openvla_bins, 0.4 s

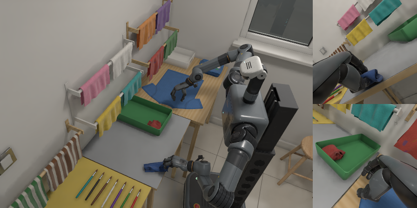R 154 -35 1841, -10 88 47, -99 -15 8, 35, tips 17 21 123, 26 73 125, 6 73 125, -15 73 121. L 71 361 1538, -61 44 66, 73 62 27, 6, tips 17 -38 122, 24 -57 125, 6 -64 123, -13 -56 121. Base. Camera 1346, 7 -73 -68

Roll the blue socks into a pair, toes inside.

128 128 128 128 128 128 95 128 128 128 128 128 128 128 128 128 128 128 128 128 122 122 113 157 93 0 128 126 128 128 129 128 128 129 128 128 129 128 128 128 128
